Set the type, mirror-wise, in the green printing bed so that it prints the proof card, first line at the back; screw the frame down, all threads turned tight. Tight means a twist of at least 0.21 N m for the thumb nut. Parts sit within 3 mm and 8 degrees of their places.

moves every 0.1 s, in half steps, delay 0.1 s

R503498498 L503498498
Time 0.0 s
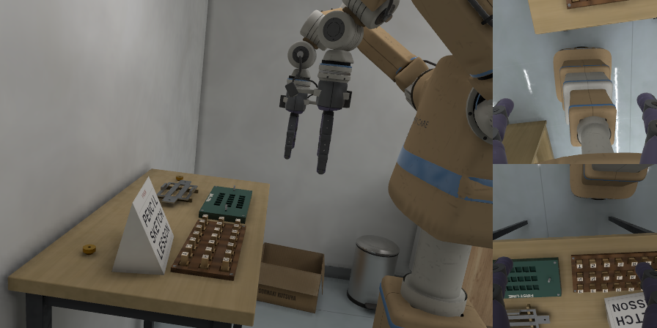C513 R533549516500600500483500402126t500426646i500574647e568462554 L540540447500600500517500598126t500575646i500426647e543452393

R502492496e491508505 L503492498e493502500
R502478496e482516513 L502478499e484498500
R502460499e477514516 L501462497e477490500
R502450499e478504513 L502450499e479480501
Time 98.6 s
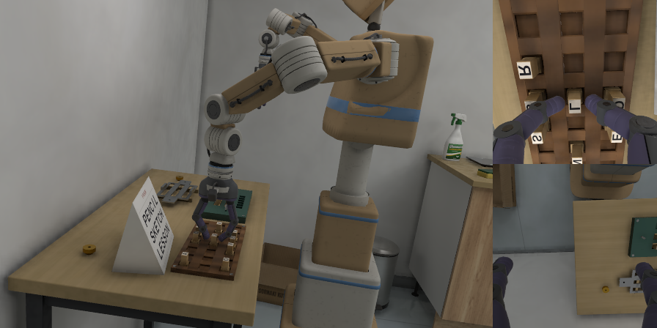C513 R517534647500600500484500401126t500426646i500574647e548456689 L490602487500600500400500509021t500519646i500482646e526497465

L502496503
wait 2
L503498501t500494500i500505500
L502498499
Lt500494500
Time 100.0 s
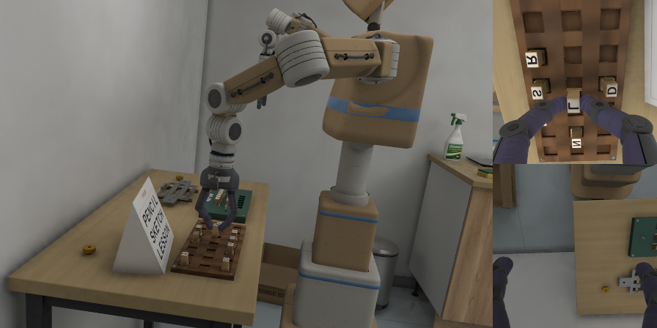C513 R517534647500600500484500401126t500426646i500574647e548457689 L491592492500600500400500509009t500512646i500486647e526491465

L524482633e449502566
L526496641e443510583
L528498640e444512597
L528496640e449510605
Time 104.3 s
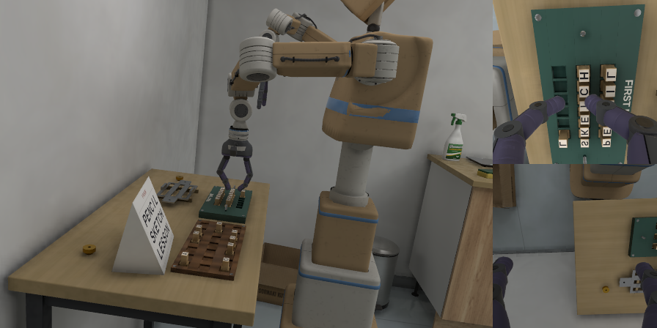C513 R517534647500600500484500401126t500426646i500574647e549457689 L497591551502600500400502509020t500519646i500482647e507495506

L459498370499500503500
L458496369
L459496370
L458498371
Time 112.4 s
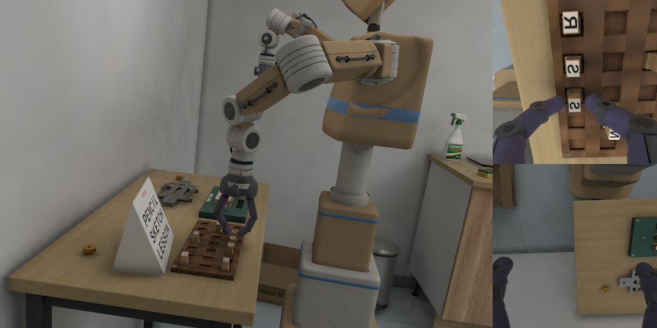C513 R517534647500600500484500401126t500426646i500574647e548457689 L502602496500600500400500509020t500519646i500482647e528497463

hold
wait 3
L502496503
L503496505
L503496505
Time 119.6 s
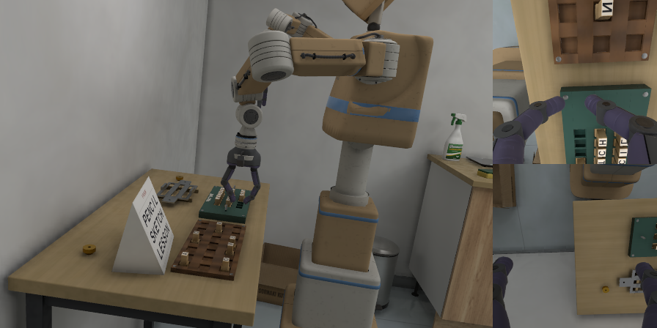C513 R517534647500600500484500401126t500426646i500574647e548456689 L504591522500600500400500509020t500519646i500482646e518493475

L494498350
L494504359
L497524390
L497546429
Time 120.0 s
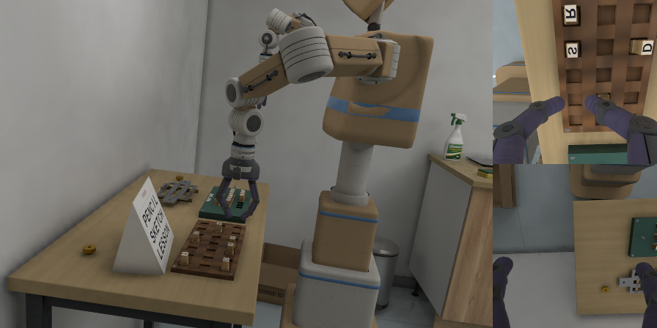C513 R517534647500600500484500401126t500426646i500574647e548457689 L502592492500600501400500508020t500519646i500482646e533493458

L499548468
L502538492
L503518501
hold
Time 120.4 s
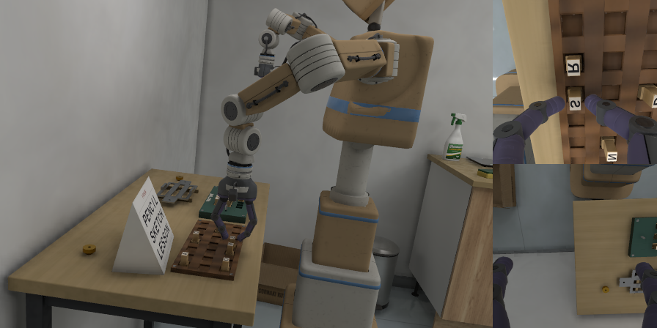C513 R517534647500600500484500401126t500426646i500574647e548457689 L502602486501600500400501509020t500519646i500482646e533496458

hold
L502496503
Lt500494499i500504500e493494504
L500498504
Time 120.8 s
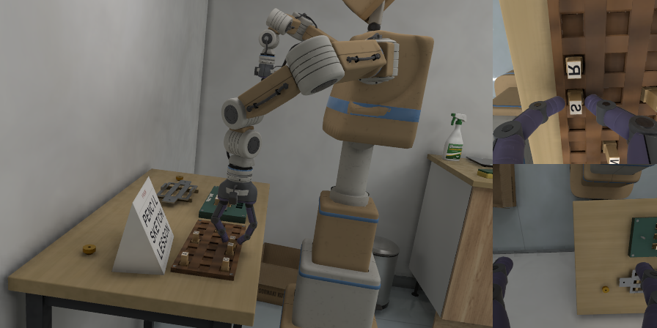C513 R517534647500600500484500401126t500426646i500574647e548457689 L502602486500600500400500509020t500519646i500482646e533496458

L501498506t500494500i500504500
Lt500496500i500505500
L504498502t500496500
Lt500498499i500504499
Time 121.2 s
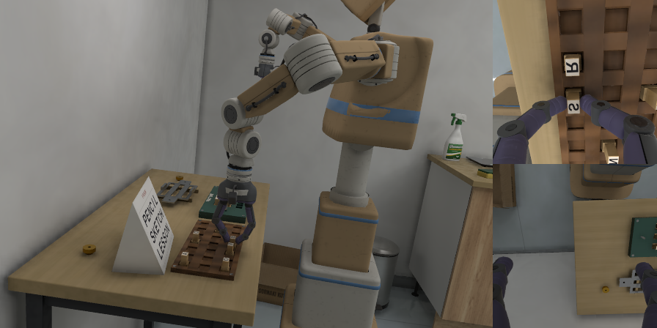C513 R517534647500600500484500401126t500426646i500574647e549457689 L502602486500600500400500509010t500512646i500486647e532496459

L503494501i500504498
L501474502t500496498i500507497
L502450508i500506498
L504436537
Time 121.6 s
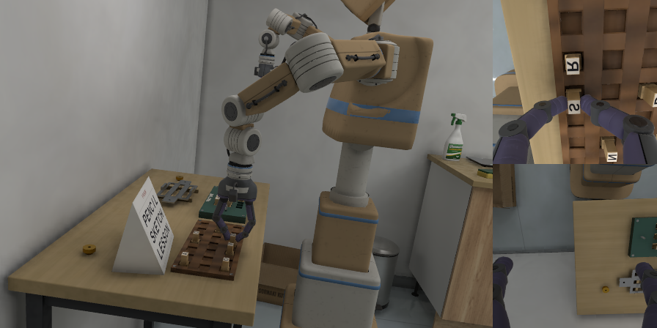C513 R517534647500600500484500401126t500426646i500574647e549457689 L501598486500600500400500509009t500512646i500486646e533494458

L507436573
L508456610
L507482629
L509496639e420504600
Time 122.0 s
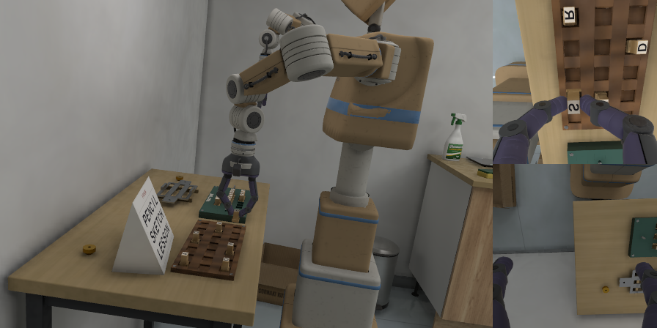C513 R517534647500600500484500401126t500426646i500574647e549457689 L502589506500600500400500509009t500512646i500486647e524492466

L509498639
L512498637
L512498637
L510496637
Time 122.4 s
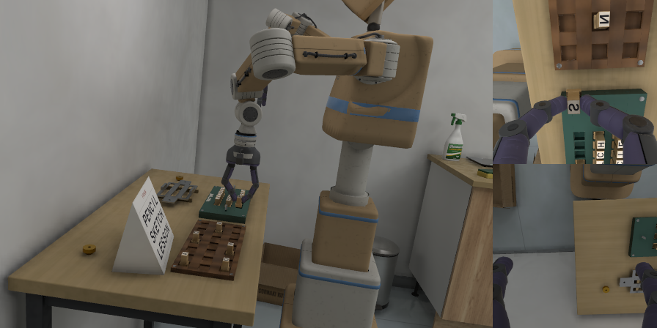C513 R517534647500600500484500401126t500426646i500574647e548457689 L504589534500600499400500509009t500512646i500486647e511494489

L509498635
L509512623
L509526604e495522604
L505536562
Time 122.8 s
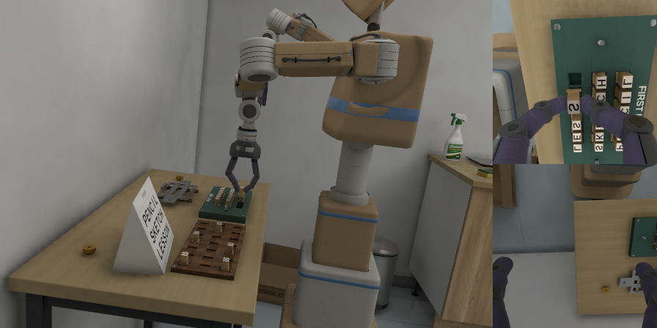C513 R517534647500600500484500401126t500426646i500574647e548457689 L505592560500600499400500509009t500512646i500486647e507497513

L503536524
L503524501
hold
hold
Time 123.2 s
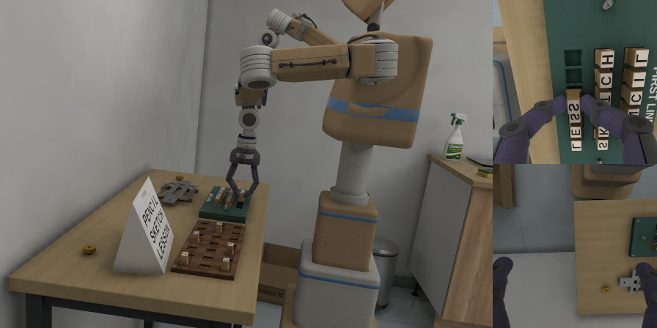C513 R517534647500600500484500401126t500426646i500574647e548457689 L506598563500600500400500509009t500512646i500486647e508501517

L502496499
hold
L500500500
L499504498
L501512497
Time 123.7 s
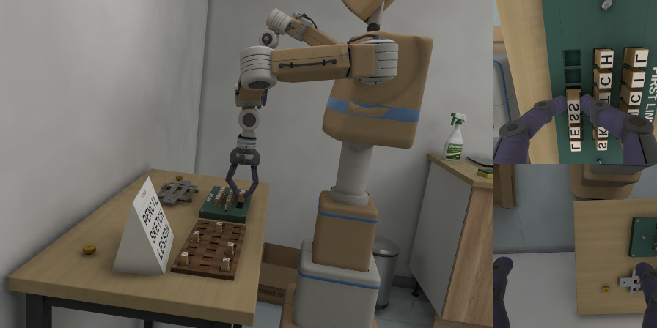C513 R517534647500600500484500401126t500426646i500574647e548457689 L505598563500600500400500509009t500512646i500486647e508501517

L503516498
L503512498
hold
hold
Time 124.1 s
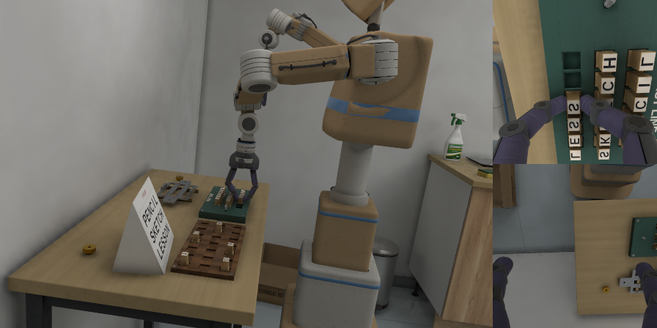C513 R517534647500600500484500401126t500426646i500574647e548457689 L505601563500600500400500509009t500512646i500486647e508503518

hold
L502498499t500498500i500503499
Lt500499500i500501500
Lt500502500i500498500
L504498500t500504500i500496500
L504494500t500504500i500496500
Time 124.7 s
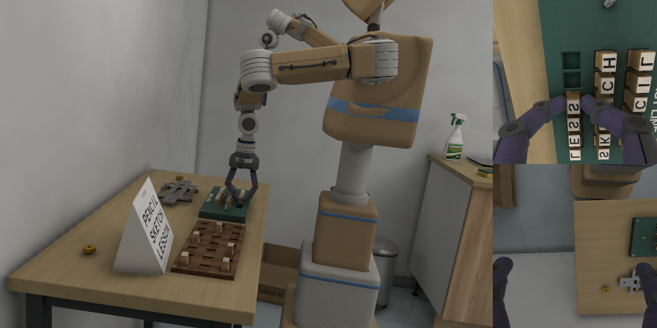C513 R517534647500600500484500401126t500426646i500574647e548457689 L505601563500600500400500509013t500514646i500484647e508503518

L505488497
L503466493t500503500i500499500
L501450483
L498450443
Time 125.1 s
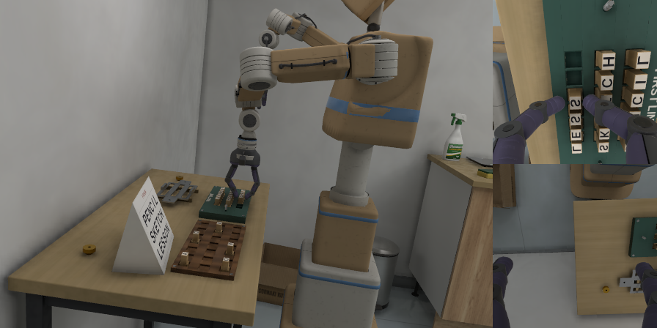C513 R517534647500600500484500401126t500426646i500574647e548457689 L505595562500600500400500509019t500518646i500482647e508499515

L498466399
L494482366
L494494354e527480374
L494498354
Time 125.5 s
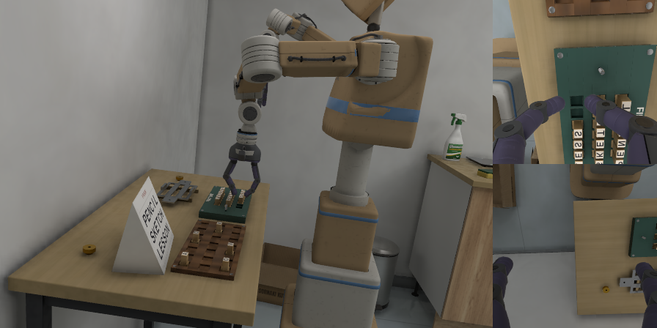C513 R517534647500600500484500401126t500426646i500574647e548457689 L504591538500600500400500509020t500518646i500482647e510495492

L493498357
L493498357
L494498359
L494498359
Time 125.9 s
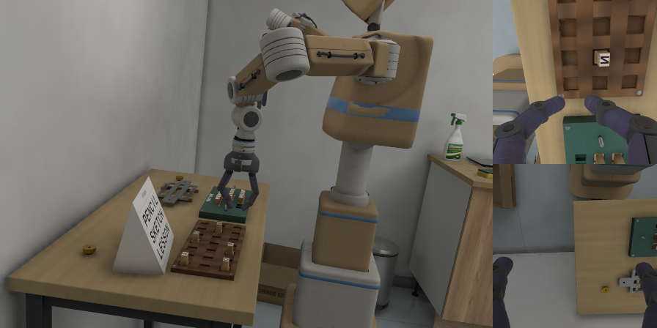C513 R517534647500600500484500401126t500426646i500574647e548457689 L502591508500600500400500509020t500518646i500482647e523492468

L493496360
L492496358
L493498357e558492453
L494500361e546490468
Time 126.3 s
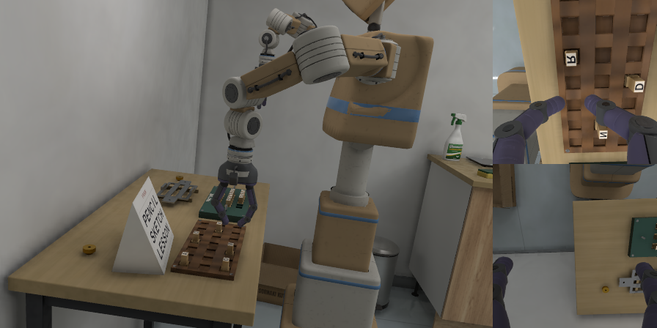C513 R517534647500600500484500401126t500426646i500574647e548457689 L501591479501600500400500509020t500518646i500482647e538491454

L492504367e534498479
L496524400
L498546438
L500548477
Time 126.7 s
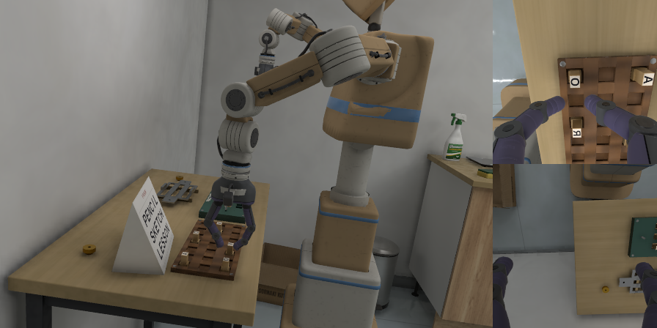C513 R517534647500600500484500401126t500426646i500574647e548457689 L499597457501600500400501509020t500518646i500482647e542493451

L501536495
L504518502
hold
hold
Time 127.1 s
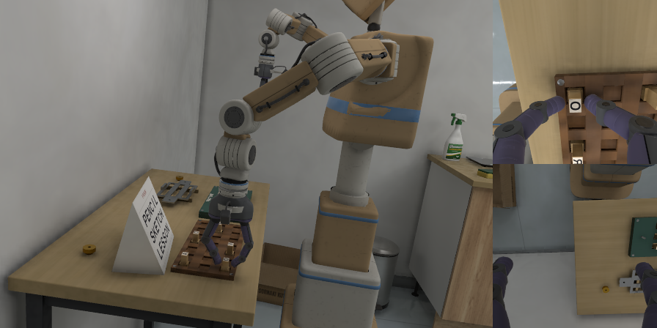C513 R517534647500600500484500401126t500426646i500574647e548457689 L499602456500600500400500509020t500518646i500482647e540495453

L501496502
Lt500495500i500506500
hold
L501496502t500495500i500506500
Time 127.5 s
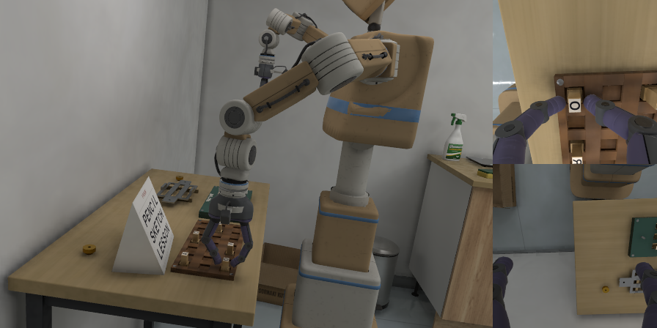C513 R517534647500600500484500401126t500426646i500574647e548457689 L499602456500600500400500509013t500515646i500485647e540495453

Lt500495500i500506500
L501498502t500498499i500503499
Lt500497498i500506497
L503494501t500497498
L503470501t500495498i500507497
